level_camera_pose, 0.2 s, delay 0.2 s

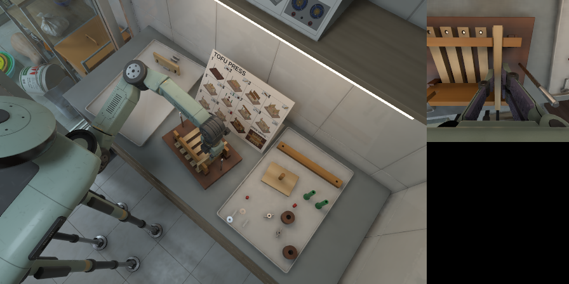R 2 1105 417, 0 100 0, 64 0 -77, 11. Base. Camera 1212, 1 92 39, 100 -1 0
R501776354500600500564500423011 B500500500

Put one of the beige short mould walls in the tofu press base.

R501777354500600500564500423022
